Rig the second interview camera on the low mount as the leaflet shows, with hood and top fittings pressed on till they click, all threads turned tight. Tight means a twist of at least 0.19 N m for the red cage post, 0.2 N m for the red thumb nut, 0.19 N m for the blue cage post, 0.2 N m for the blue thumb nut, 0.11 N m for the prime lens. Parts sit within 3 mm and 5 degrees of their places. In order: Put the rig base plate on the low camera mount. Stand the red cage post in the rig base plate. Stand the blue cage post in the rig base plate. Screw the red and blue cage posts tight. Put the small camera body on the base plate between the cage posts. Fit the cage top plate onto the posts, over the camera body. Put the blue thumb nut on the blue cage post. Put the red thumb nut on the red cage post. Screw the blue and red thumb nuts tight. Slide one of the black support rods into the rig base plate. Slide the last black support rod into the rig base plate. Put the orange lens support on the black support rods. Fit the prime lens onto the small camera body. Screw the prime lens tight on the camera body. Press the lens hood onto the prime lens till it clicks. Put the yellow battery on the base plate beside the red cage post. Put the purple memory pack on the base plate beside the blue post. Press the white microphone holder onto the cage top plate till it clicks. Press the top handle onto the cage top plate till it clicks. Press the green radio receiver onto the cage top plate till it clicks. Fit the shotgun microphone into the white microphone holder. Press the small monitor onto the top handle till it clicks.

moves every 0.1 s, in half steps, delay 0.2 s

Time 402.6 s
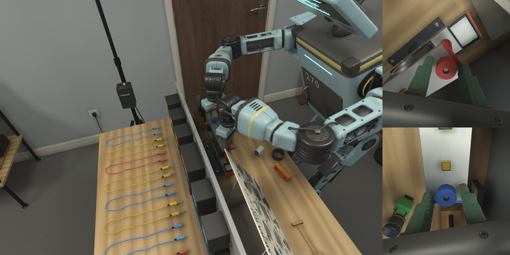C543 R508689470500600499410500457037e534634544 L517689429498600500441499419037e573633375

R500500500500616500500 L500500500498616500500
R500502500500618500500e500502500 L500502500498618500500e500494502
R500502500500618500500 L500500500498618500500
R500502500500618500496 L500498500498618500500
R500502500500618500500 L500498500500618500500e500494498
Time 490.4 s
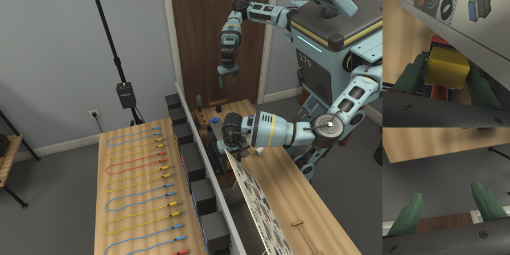C543 R535704558500600500405500470069e554619624 L520703419500600499403499476059e596649402

R549510386e454510396 L525450506500494500500
R551512387e460514387 L549464512500488500500
R551510387 L572488526500480500500
R550510389 L588514542500474498500
R544510398 L590532559500472498500
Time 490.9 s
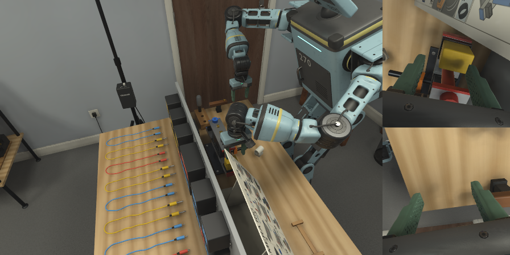C543 R549708527500600500405500470069e542622595 L527693421499600499405499469059e602647396

R538508413 L586546571500470500500
R528506439 L577560579500470500500
R515504465e502502459 L565568578502470500500e519540507
R506502483 L552570573502472499500
L538564561500476498500
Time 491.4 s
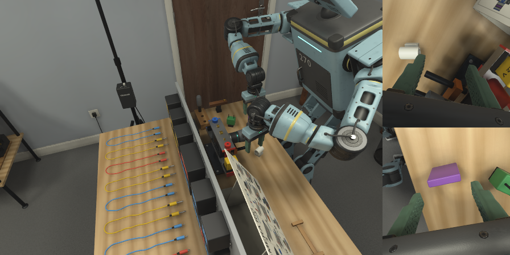C543 R560710504500600500405500470069e541626573 L550704438499600499416498445059e612658393

L524548543500484498500
L512528526500492500500
L505512512500496500500
hold
hold
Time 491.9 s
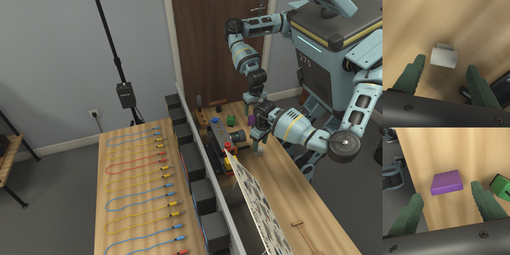C543 R560710503500600499405500470069e541626573 L557717450500600499426499432059e613665397

hold
R500514502
R500528502
R500536502
R500534500
